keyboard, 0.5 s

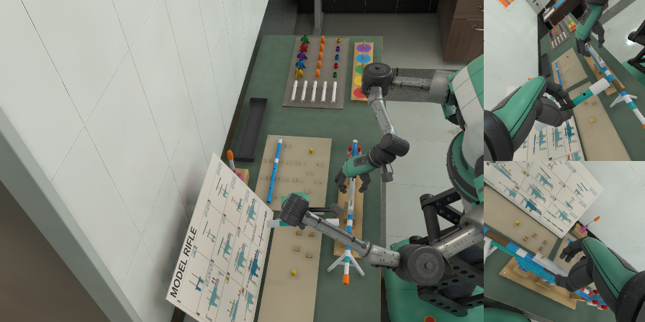R 211 1199 934, 0 100 0, -98 0 19, 36, tips 15 21 124, 24 72 125, 6 72 125, -10 40 66, -21 39 59. L 40 1111 765, 0 100 -1, -9 -1 -100, 11, tips 15 -31 124, 23 -58 125, 6 -57 126, -9 -40 61, -20 -38 57. Base. Camera 2188, -9 74 67, 99 12 0

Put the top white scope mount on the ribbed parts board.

R> a2 f11 w2 e1 x7 thumb 0 4 0 index 0 -4 0 middle 0 -3 0 L> x11
